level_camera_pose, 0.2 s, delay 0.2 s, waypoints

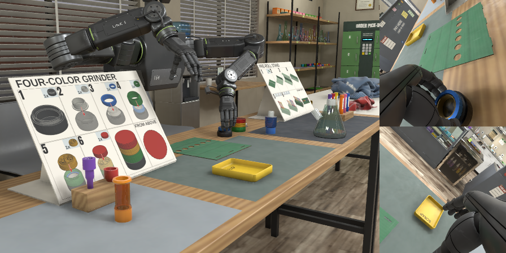R -13 72 1175, 0 100 0, 83 0 -57, 81, tips 13 -10 103, 18 89 104, 3 89 105, -11 90 102, -24 88 86. L 131 281 1528, 0 100 0, 4 0 100, 45, tips 13 -12 104, 18 -69 105, 3 -70 105, -10 -63 102, -23 -64 91. Base. Camera 319, 0 18 98, 100 0 0
R497518544500600500583500443081t500500500i500500500m500500500r500500500l500500500 L533570632500600500504500600045t500500500i500500500m500500500r500500500l500500500 B500500500

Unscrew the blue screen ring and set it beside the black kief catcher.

L533571632500600500440500580029t501485498i500511499m501507499r500503499l500501500
